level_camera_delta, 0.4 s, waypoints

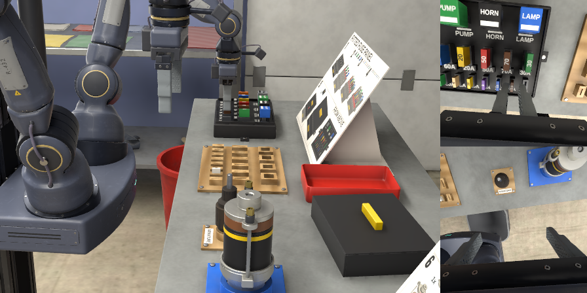R -78 305 1033, 0 100 0, -7 0 -100, 110. L 29 515 1662, 0 100 0, -2 0 -100, 16. Base. Camera 596, 1 36 93, 100 -2 0

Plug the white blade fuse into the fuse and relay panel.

R500500500 L489485360 B500500500
